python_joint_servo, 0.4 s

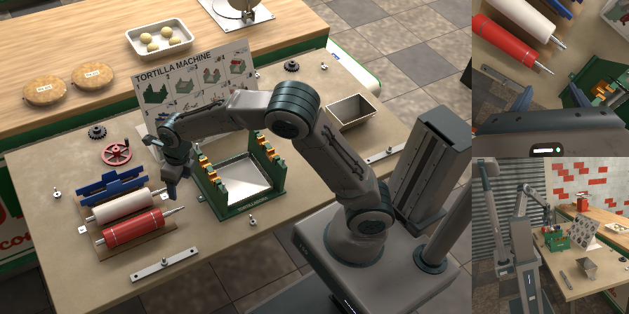R joints 33 31 -21 103 15 49 -8, 387 -379 974, 1 1 -100, -81 -59 -1, 72. Torso joints 544. Base. Camera 746 394 2103, -37 -53 -76, -84 54 4
arm.servo_j([0.582, 0.539, -0.367, 1.805, 0.261, 0.848, -0.140])
arm.gripper.move(0.072)
torso.move(0.544)
base.move(0.000, 0.000, 0.000)

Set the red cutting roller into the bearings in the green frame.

arm.servo_j([0.590, 0.646, -0.275, 1.646, 0.219, 0.889, -0.315])
